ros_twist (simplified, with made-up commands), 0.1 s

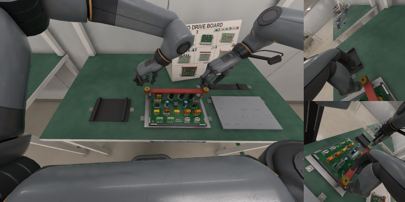R 443 -296 129, 1 0 -100, -16 99 0, 35, tips 15 21 123, 26 72 124, 6 72 124, -13 41 60. L 461 4 130, 1 0 -100, -2 -100 0, 34, tips 16 -22 123, 26 -72 124, 6 -72 124, -13 -42 60. Base. Head -3 56. Camera 121 -3 475, 56 -3 -83, -5 -100 0

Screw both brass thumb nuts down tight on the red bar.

right_twist: {linear: {x: -0.004, y: 0.000, z: 0.141}, angular: {x: 0.00, y: 0.00, z: 0.00}}
right_gripper: {position: 0.037}
right_thumb: {thumb_x: 0.000, thumb_y: 0.000, thumb_z: 0.000}
right_index: {index_x: 0.000, index_y: 0.000, index_z: 0.000}
right_middle: {middle_x: 0.000, middle_y: 0.000, middle_z: 0.000}
right_ring: {ring_x: 0.002, ring_y: -0.005, ring_z: 0.016}
left_twist: {linear: {x: 0.002, y: -0.001, z: 0.137}, angular: {x: 0.00, y: 0.00, z: 0.00}}
left_gripper: {position: 0.036}
left_thumb: {thumb_x: 0.000, thumb_y: 0.000, thumb_z: 0.000}
left_index: {index_x: 0.000, index_y: 0.000, index_z: 0.000}
left_middle: {middle_x: 0.000, middle_y: 0.000, middle_z: 0.000}
left_ring: {ring_x: 0.001, ring_y: 0.009, ring_z: 0.023}
cmd_vel: {linear: {x: 0.000, y: 0.000}, angular: {z: 0.00}}
head: {pan: 0.00, tilt: 0.00}
